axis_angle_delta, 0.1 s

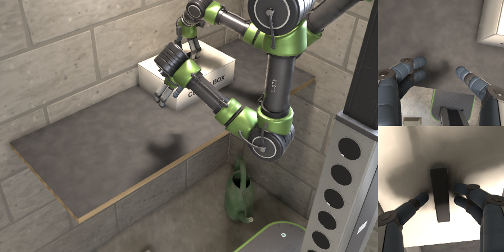R 667 -25 130, -5 0 -100, -100 -1 5, 39, tips 0 -28 145, 12 28 146, -12 28 146. L 449 246 172, 37 4 -93, 10 -100 0, 46, tips 0 32 145, 12 -31 147, -12 -31 147. Base. Camera -482 1003 1025, 58 -52 -63, -66 -75 1

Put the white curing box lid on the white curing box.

right position: 0.0 0.0 1.0; gripper: 4.6; thumb: 0.0 -0.4 0.0; index: 0.0 0.3 0.0; middle: 0.0 0.4 0.0
left position: 0.0 0.0 0.0; rotation: -0.19 0.04 -0.98 0.1; gripper: 4.6; thumb: 0.0 0.0 0.0; index: 0.0 0.0 0.0; middle: 0.0 0.0 0.0
base: 0.0 0.0 0.0
